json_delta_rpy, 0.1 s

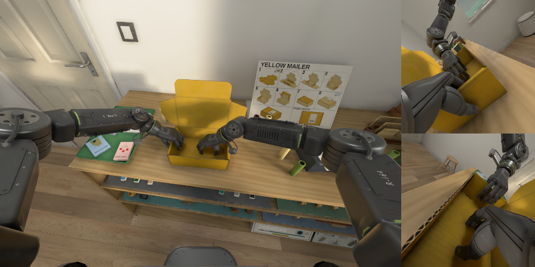R 510 -36 14, 0 1 -100, 19 98 1, 47, tips 13 10 104, 17 68 105, 4 72 104, -10 74 102, -23 75 91. L 526 115 36, -1 -16 -99, 6 99 -16, 21, tips 13 -23 107, 20 -56 108, 2 -57 108, -11 -63 102, -23 -78 91. Base. Head 0 49. Camera 130 1 581, 66 0 -75, 0 -100 0

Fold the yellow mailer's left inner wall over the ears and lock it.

{"right": {"grip": 0.66}, "left": {"position": {"x": 0.5, "y": -0.5, "z": -0.1}, "grip": 0.06}}
